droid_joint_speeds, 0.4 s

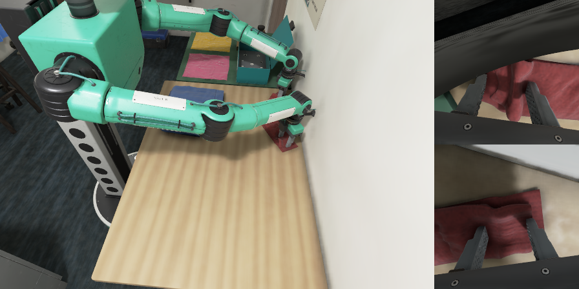R joints 78 -3 -94 35 -94 78 -167, 757 6 18, 0 0 -100, 44 -90 0, 52. L joints 77 29 -90 51 85 -78 -4, 765 306 19, -1 0 -100, -45 -89 0, 52. Torso joints 637. Base. Camera 504 -701 804, -4 63 -77, 100 9 3

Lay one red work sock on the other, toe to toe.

[0.03, 0.04, 0.02, 0.07, 0.02, 0.02, 0.02, 0.53, 0.00, 0.02, 0.01, 0.03, 0.00, 0.02, 0.00, 0.55, 0.000, 0.000, 0.000, 0.000]
